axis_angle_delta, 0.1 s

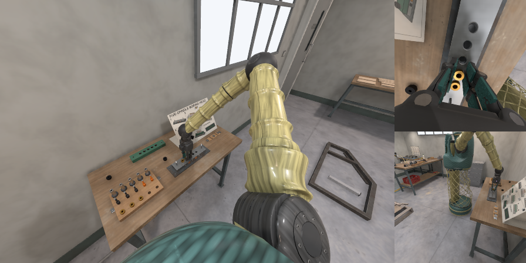R 611 -402 877, 0 0 -100, -100 -1 0, 22. Base. Camera 114 -57 1608, 57 -51 -64, -66 -75 0

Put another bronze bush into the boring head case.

position: 0.0 0.0 -0.2; rotation: 0.75 -0.63 0.19 0.1; gripper: 0.0
base: 0.0 0.0 0.0
